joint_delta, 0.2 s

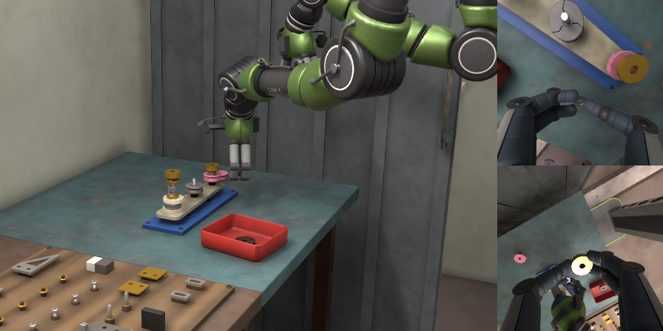R joints -3 -10 125 -13 -87 -157, 408 -219 221, -16 7 -98, -91 38 17, 18, tips 0 -17 143, 12 17 145, -12 18 145. L joints -33 13 70 23 -49 142, 497 -93 61, 0 1 -100, 48 -88 0, 6, tips 0 12 128, 12 -11 130, -12 -11 131. Torso joints 829. Base. Camera -99 1277 560, 37 -88 -30, -92 -39 2

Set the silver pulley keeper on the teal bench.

R500501500500500500485t500537477i500467482m500464479 L479515404521583479494t500495497i500504499m500504498 B500500500
